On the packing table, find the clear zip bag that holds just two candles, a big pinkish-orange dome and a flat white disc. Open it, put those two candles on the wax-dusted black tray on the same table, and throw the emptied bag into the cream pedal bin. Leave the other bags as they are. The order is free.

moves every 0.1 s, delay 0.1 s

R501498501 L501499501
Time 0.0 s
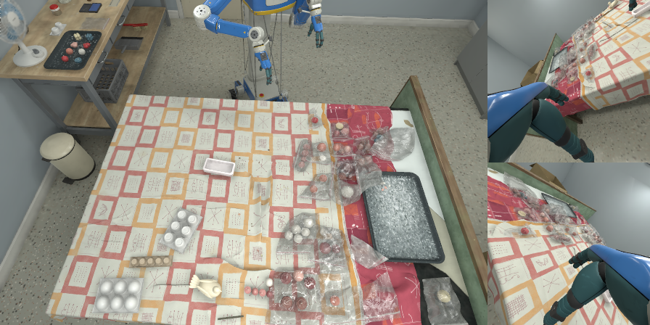C560 R529771547500600500536500407096t515488623i521606624m504606625e445721607 L606765616500600500464500593096t515512623i521394624m504394625e592780690

Lm500502500
Li498500500m500519499
L500499502i496500500m500544485
Li495500500m501554462
R500498502 Lm502539457
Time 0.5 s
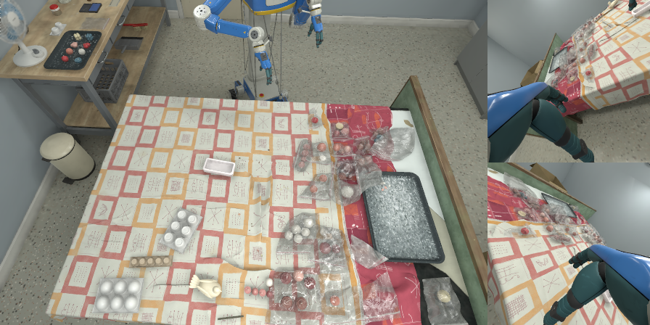C560 R529771547500600500536500407096t515488623i521606624m504606625e445721607 L606765616500600500464500593080t515512623i517394624m505440608e592780690

Li498500500m502516470
Lm501504488
Lm500501494
Lm500500495
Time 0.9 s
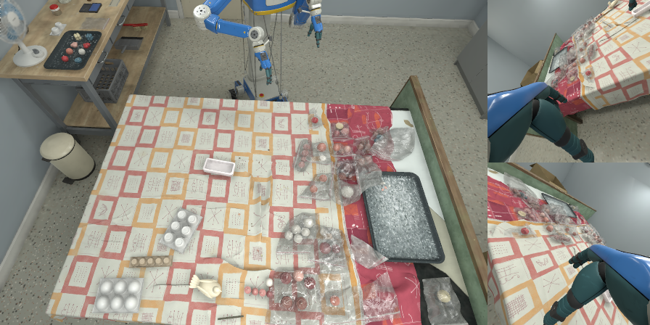C560 R529771547500600500536500407096t515488623i521606624m504606625e445721607 L606765616500600500464500593072t515512623i516395624m506456578e592780690

Lm500500497e505500499
Le514501500
hold
hold
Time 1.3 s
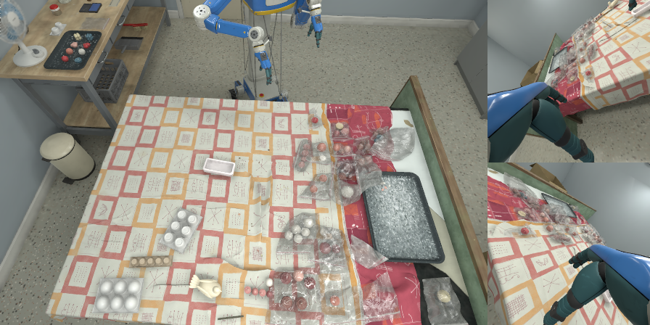C560 R529771547500600500536500407096t515488623i521606624m504606625e445721607 L606765616500600500464500593072t515512623i515394624m506456575e595780690

hold
hold
B502500499
B508501494
B518502487
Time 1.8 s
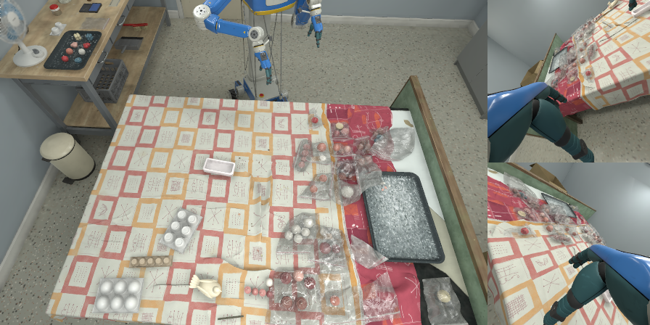C560 R528771546500600500536500407096t515488623i521606624m504606625e445721607 L606765615500600500465500594072t515512623i515394624m506456575e596780689

B529503480
B539504473
B547504467
B554504462
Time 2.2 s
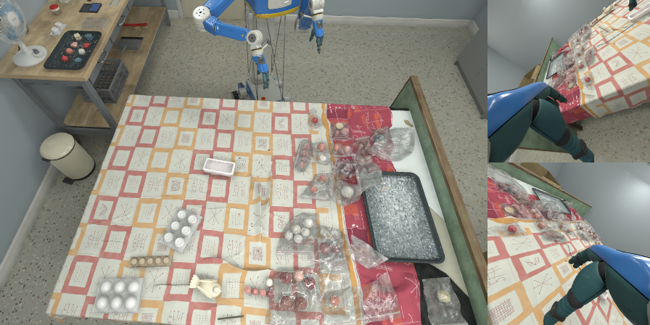C560 R523771533500600500528500404096t515488623i521606624m504606625e444721601 L606765596500600500472500596072t515512623i515394624m506456575e601780671

B561505458
B565505455
B568505452
B569505451
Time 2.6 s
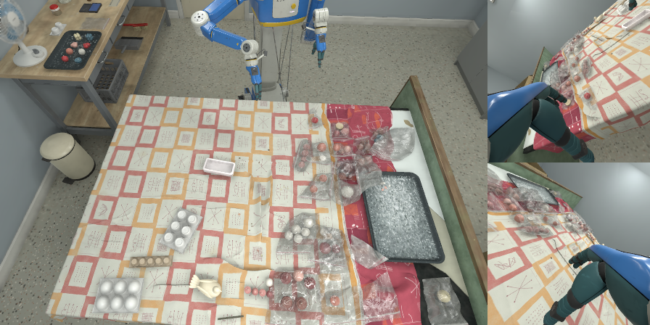C560 R513771515500600500517500401096t515488623i521606624m504606625e443721592 L603765568500600500483500599072t515512623i515394624m506456575e606780647

B568506452
B565505454
B562505457
B557504461
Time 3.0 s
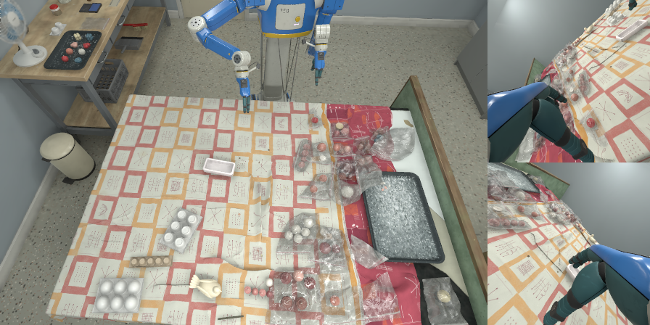C560 R497771492500600500502500400096t515488623i521606624m504606625e439721578 L594766530500600500499500600072t515512623i515394624m506456575e609780604

B550504465
L500498502 B541504470
B533503476
B523502484
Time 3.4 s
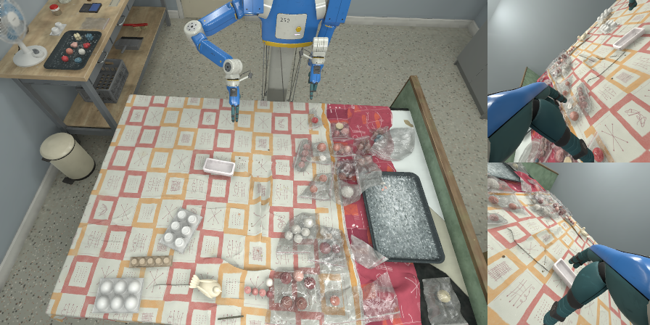C560 R486772481500600500493500400096t515488623i521606624m504606625e436721573 L586766510500600501507499600072t515512623i515394624m506456575e608780585

R501497504 B513501491
hold
hold
hold
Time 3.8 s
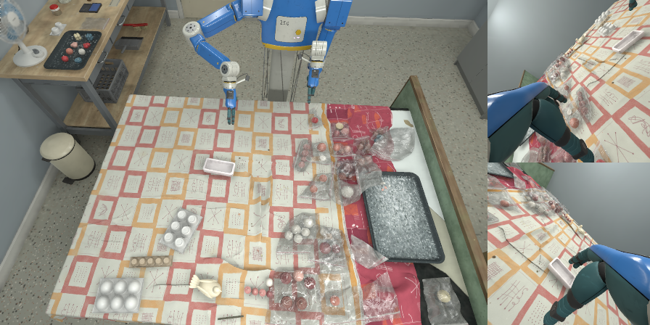C560 R483771478500600500491500400096t515488623i521606624m504606625e435721570 L584765505500600500509500600072t515512623i515394624m506456575e607780577

hold
hold
hold
hold
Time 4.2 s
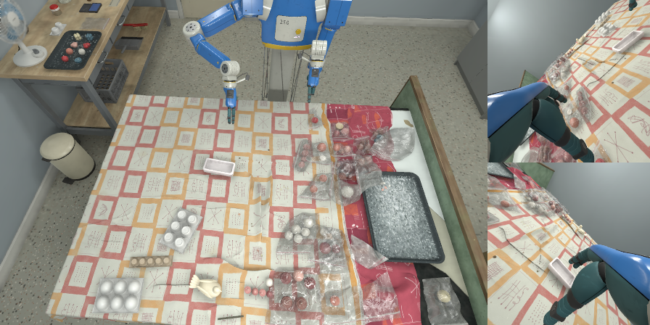C560 R483771478500600500491500400096t515488623i521606624m504606625e435721570 L584765506500600500509500600072t515512623i515394624m506456575e607780578

hold
L509508488t500495501i500505501e521501493
L517519474t500488501i500511501e543501486
L522524467t500486501i500514501e553498483
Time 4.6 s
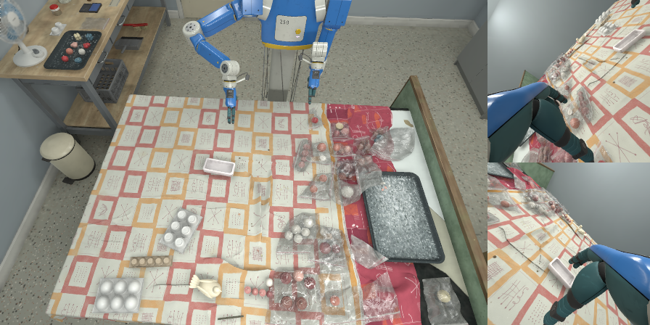C560 R483771479500600500491500400096t515488623i521606624m504606625e435721570 L586768502501600500509500600067t515509624i515398625m506456575e610780577

L522524467t500489498i500513494e553495484
L521523468t500490492i500513486e549491486
L521523469499499501500t500487484i500512484e535492489
L520522469t500490485i501510489e518494493
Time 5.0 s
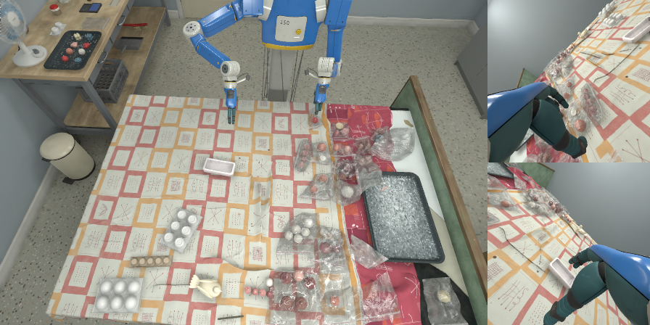C560 R484771478500600500491500400096t515488623i521606624m504606625e435721570 L595780486500600500509499600036t516489616i516421612m506456575e634778568

L519523469t501489490i501510496
L519523468t500496498i500499500
L520523468t500491497i501508497m500500497
L521523469t501497499i501504499m500501500
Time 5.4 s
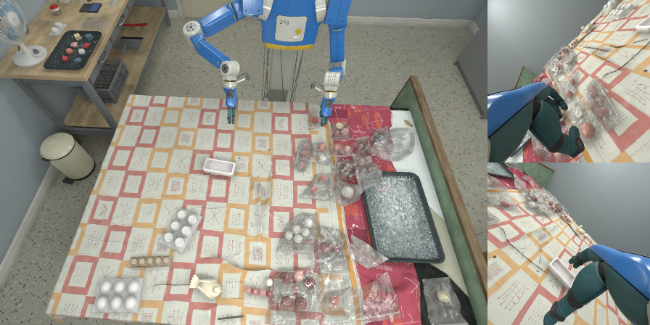C560 R483771478500600500491500400096t515488623i521606624m504606625e435721570 L602790472500600500508500600023t516479607i517427608m506456574e637776565

L520523469t501498499
L520523469499499500500t501500500m500500501
L519521471t500499500i500502500
L513513482t500493498i501508497m500500498
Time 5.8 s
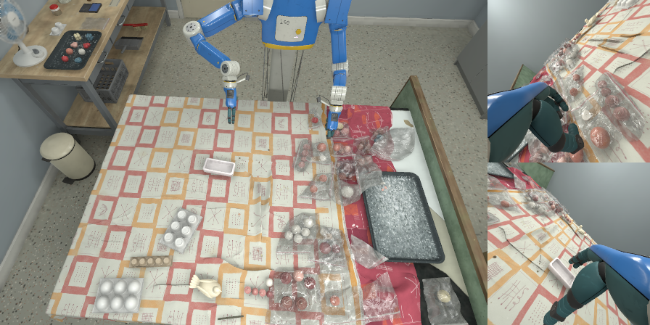C560 R483771478500600500491500400096t515488623i521606624m504606625e435721570 L609799460500600500508500600018t517477606i517431607m506457574e638774560

Lt500498500i500502500m500499500
L500499501i499497501m500500501
Lt500502501i499495502
hold
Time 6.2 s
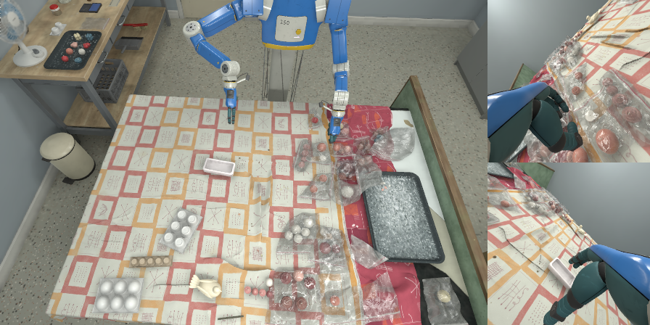C560 R483771478500600500491500400096t515488623i521606624m504606625e435721570 L611801457500600500508500600014t517474606i517433607m506456574e639773558

hold
hold
L501498501
hold
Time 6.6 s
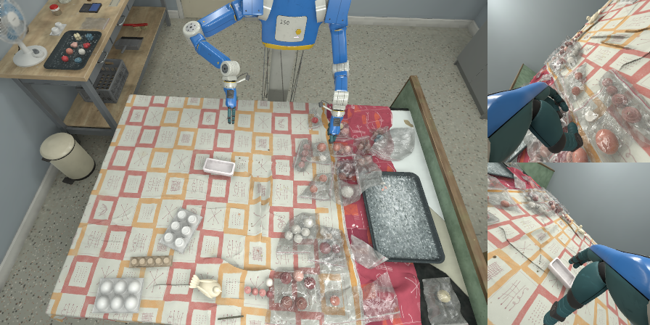C560 R483771478500600500491500400096t515488623i521606624m504606625e435721570 L611801457500600500508500600016t517475606i517431608m506457574e639773558

hold
hold
L491512492
L483525483
L479531478
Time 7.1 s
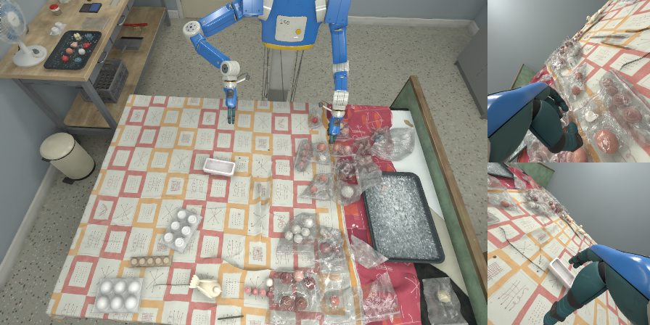C560 R484771479500600500491500400096t515488623i521606624m504606625e435721570 L609804455500600500508500600016t517475606i517431608m506457574e636772556

L480531479500500500500
L482529483
L486525487
L492521491
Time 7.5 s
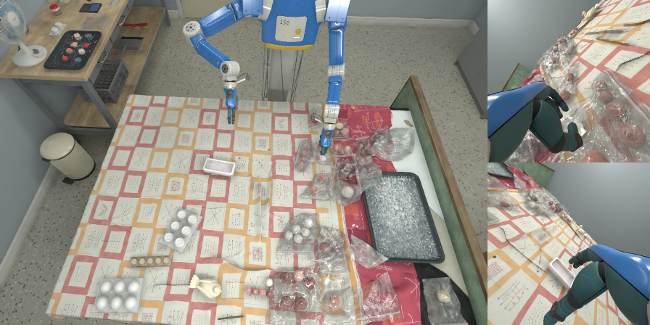C560 R483771478500600500491500400096t515488623i521606624m504606625e435721570 L600818447500600501508499600016t517475606i517431608m506457574e628770549

L495518495e498495491
L498516498e504495493
L501515500e504497495
L501514501500500500500
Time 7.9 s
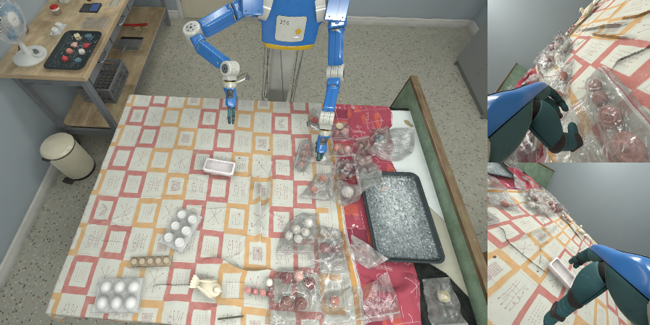C560 R483771478500600500491500400096t515488623i521606624m504606625e435721570 L598826444500600500508500600016t517475606i517431608m506457574e628769547

L501514501
L501514501
L501513501
L501508501t500501500
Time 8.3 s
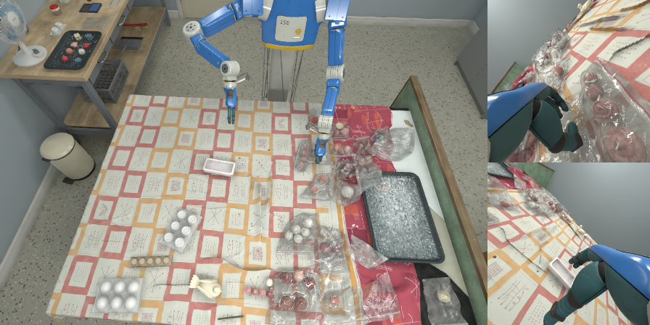C560 R483771479500600500491500400096t515488623i521606624m504606625e435721570 L598831444500600500508500600016t517475606i517431608m506457574e627769546

L501503502
L501501502
hold
hold
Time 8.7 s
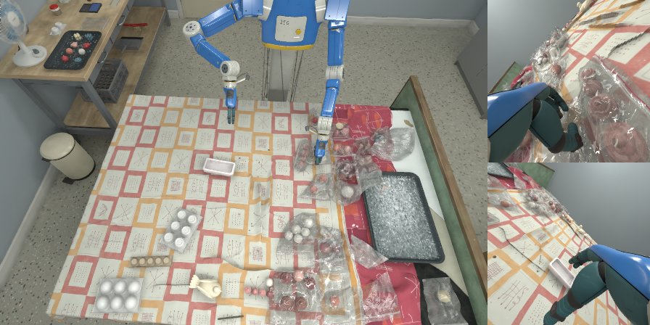C560 R483771478500600500491500400096t515488623i521606624m504606625e435721570 L598834444500600500508500600016t517475606i517431608m506457574e627769546

hold
L501502501t500500501i500499500
L501504500
L501504500
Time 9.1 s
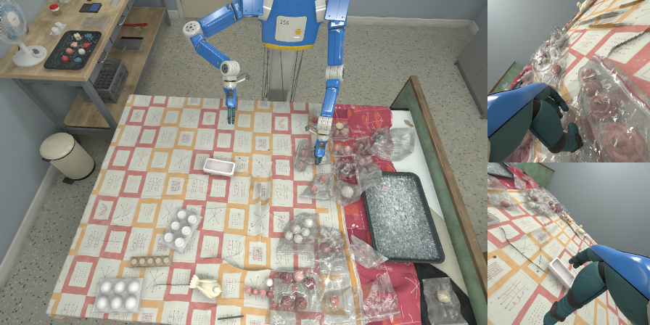C560 R483771479500600500491500400096t515488623i521606624m504606625e435721570 L598835444500600500508500600017t517475607i517431608m506457574e627768546

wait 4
L501500501
L501501501
L501502501
L501503501
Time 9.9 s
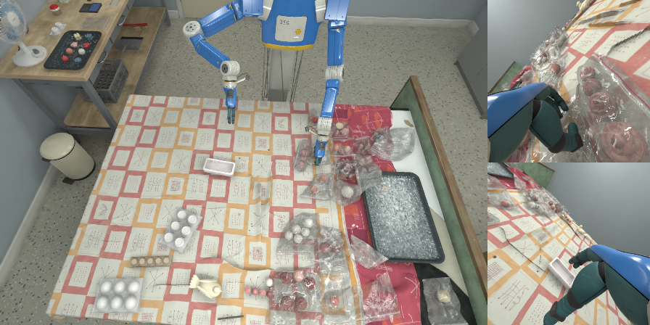C560 R483771479500600500491500400096t515488623i521606624m504606625e435721570 L598835444500600500508500600017t517475607i517431607m506457574e626768546

Li500500501
hold
hold
hold
Lt501500500
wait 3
Lt500495500i500504501
Li500505500
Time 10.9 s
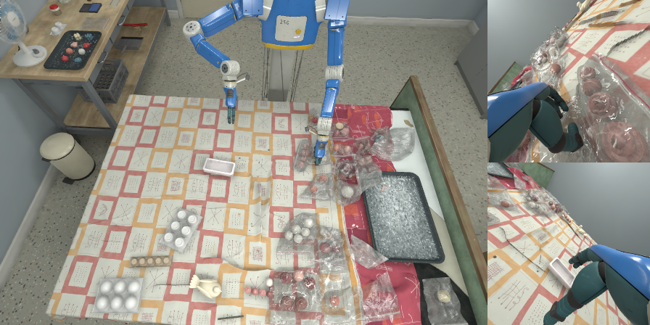C560 R483771479500600500491500400096t515488623i521606624m504606625e435721570 L598835444500600500508500600016t517475606i517431607m506457574e626768545

hold
Li500505500
Lt500498500
Lt500498500i500500501
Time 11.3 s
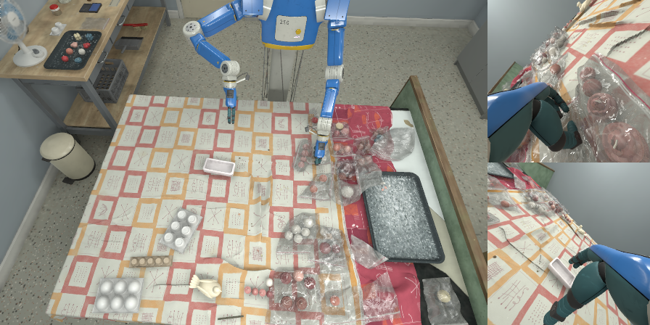C560 R483771479500600500491500400096t515488623i521606624m504606625e435721570 L598835444500600500508500600010t517471606i518436608m506457574e626768545

Lt501497500i500499500
Lt501497500
Lt500497500
Lt500497500
Lt500497500
hold
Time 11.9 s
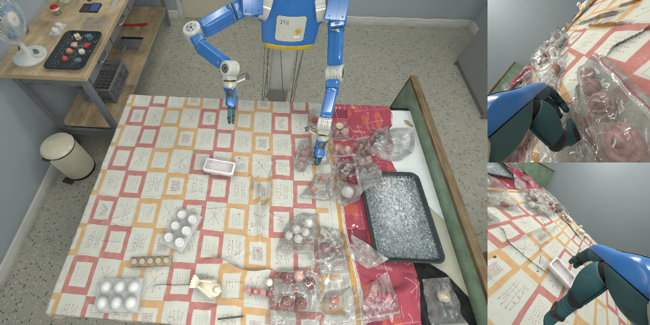C560 R483771479500600500491500400096t515488623i521606624m504606625e435721570 L598835444500600500508500600006t517467606i518435607m506457574e626768545

Lt501497498i501505498m500500499
Lt501490494i502512495m500500497
Lt502484491i503517491
Lt502485492i503515493m500500497
Lt502488495m500500497
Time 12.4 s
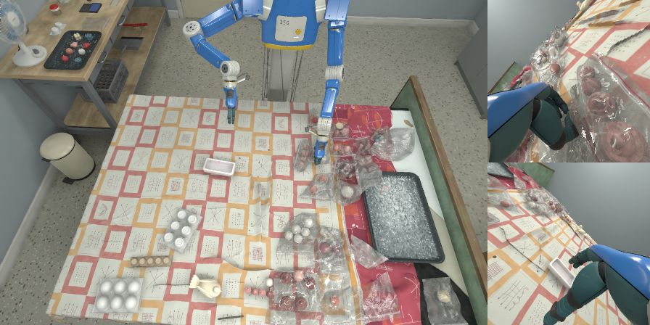C560 R483771478500600500491500400096t515488623i521606624m504606625e435721570 L598836444500600500508500600000t518459602i519445603m506457572e626768545

Li502510496m500500497
Lt502489494i502511495m500500497
Lt502488493i502513494m500500497
Lt502487493m500500497
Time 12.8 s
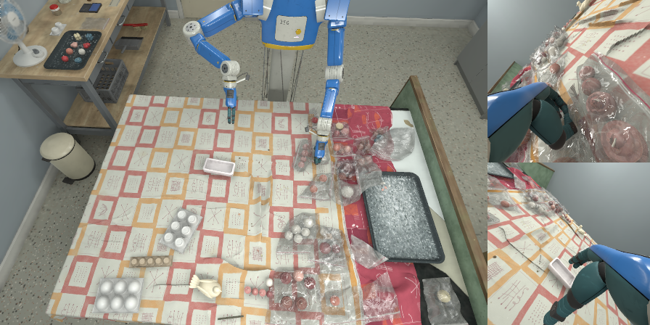C560 R483771479500600500491500400096t515488623i521606624m504606625e435721570 L598836444500600500508500600000t518457603i519444604m506457568e626768545

Li502514493m500500497
Lt502486492m500500497
Lm500499498
Li502514492
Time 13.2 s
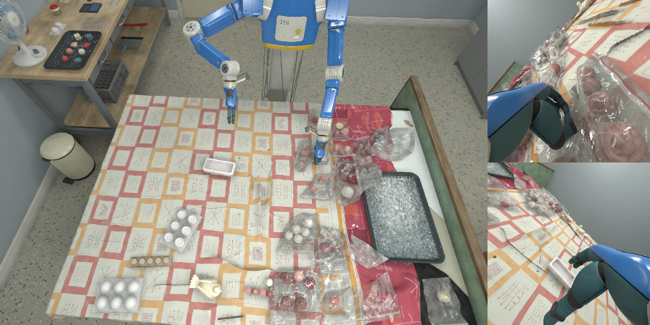C560 R483771479500600500491500400096t515488623i521606624m504606625e435721570 L598836444500600500508500600000t518458603i519445605m506456564e626768545

L502497502m500499499
L503491502
L503485502i502515492
L502482502t502485491
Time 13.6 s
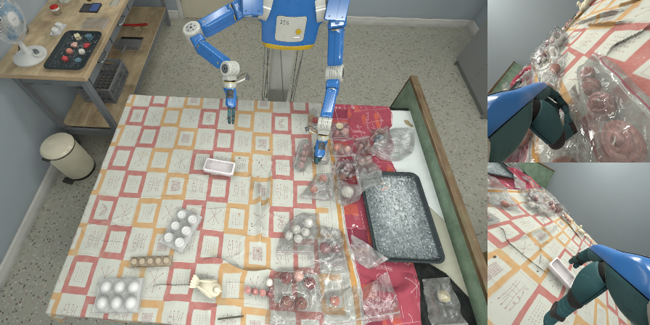C560 R483771478500600500491500400096t515488623i521606624m504606625e435721570 L599835445500600500508500600000t518458604i520445605m506455563e627769546

L502482502
L502482502
L502482502i503515491
L503483502t503484490
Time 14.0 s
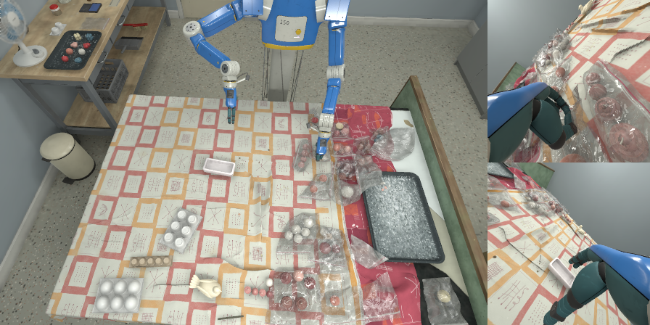C560 R483771479500600500491500400096t515488623i521606624m504606625e435721570 L599828445500600500508500600000t518458604i520445606m506455563e629769548

L502487502
L501493502
hold
hold
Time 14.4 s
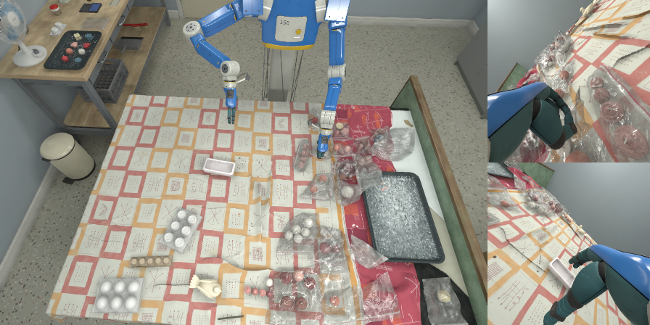C560 R483771478500600500491500400096t515488623i521606624m504606625e435721570 L600823446500600500508500600000t518458604i519445606m506455563e630769548

hold
hold
hold
Ri499500500m500496500
Ri497500500m500476497
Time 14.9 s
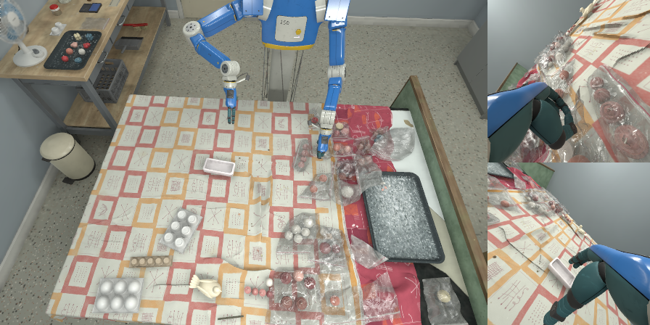C560 R483771478500600500491500400096t515488623i521606624m504606625e435721570 L600823446500600500508500600000t518458604i519445606m506455563e630769548

Ri496500500m501450480
Ri495500500m502446456
Rm501468457
Rm501489475
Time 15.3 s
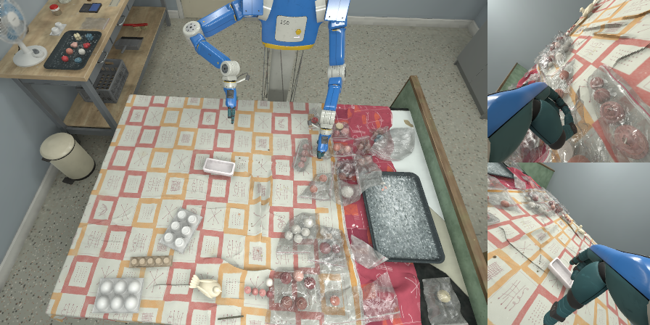C560 R483771478500600500491500400077t515488623i517605624m505555603e435721570 L600823446500600500508500600000t518458604i519445606m506455563e630769548

hold
Rm501499495
hold
R500499502t500505502i500490502m500500497 L501497501
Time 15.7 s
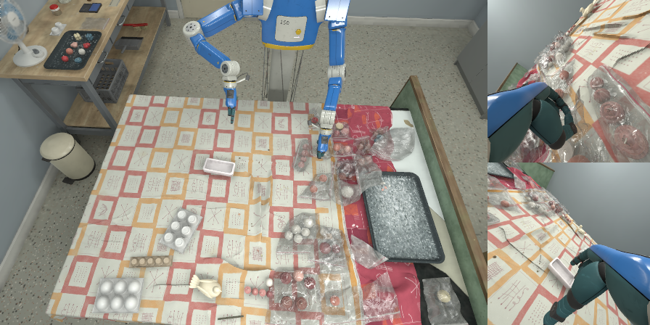C560 R483771478500600500491500400072t515488623i515605624m506544576e435721570 L600823446500600500508500600000t518458604i519445606m506455563e630769548

R497501506500498500500t500512501i500483498 L503490505
R494504511500496500500t500512501i500485496 L506482508
R493506514500494500500t500511500i500487487 L507478510
R492506515500494500500i501488485 L506478511
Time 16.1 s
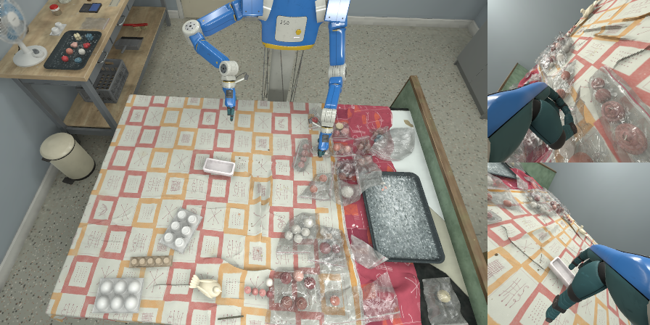C560 R482772480500600500494500400054t515497625i515588623m506544574e434720573 L601820447500600500508500600000t518458604i519445606m506455563e632770550

R492506514500495500500t500503497i501489489 L506478511500499500500
R492506513500495500500t500506493i501490495 L506478510
R492506513500494500500t501511485i501493499 L506479510
R493506513500494500500t501511485 L506478510
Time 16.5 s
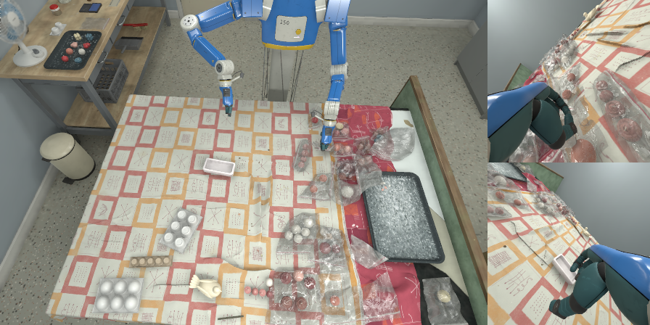C560 R478776487500600500503500400035t516508620i517572608m506544574e431716581 L603810452500600500507500600000t518458604i519445606m506455563e636771553

R493506514500495500500t500509489 L505477510
R493507515500494500500t500509495 L502476509
R494507514500494500500t500504499i500499499 L499475508
R494507514500494500500t500501499i501495498m500500499 L497473507
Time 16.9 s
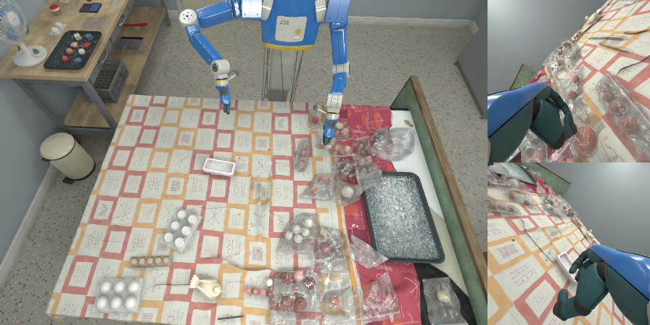C560 R475779492500600500511500401022t516520607i517569608m506544574e429714586 L605802455500600500507500600000t517458604i519445606m506455563e638771554

R494508514500494500500t500499500i500499500m500499500 L496472506
R494509515500493500500t500503499i500498500 L495472506
R495508514500493500500t501510498i501494498m500500498 L493474506500501500500
R496508514500494500500t500501500i500501500m500501500 L489476506500502500500
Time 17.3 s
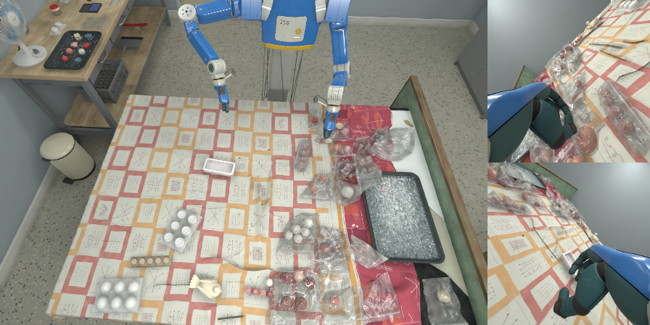C560 R472784498500600500521500402017t516523606i517567607m506543574e428709591 L602790458500600500507500600000t517458604i519445606m506455563e638770552

R496507512500495500500t500500501i499504501 L483481507500504500500
R497506511500495500500t500498501m500500502 L478486507500506500500
R497504508500496500500 L471491507500509500500
R498504508500496500500 L466495508500511501500
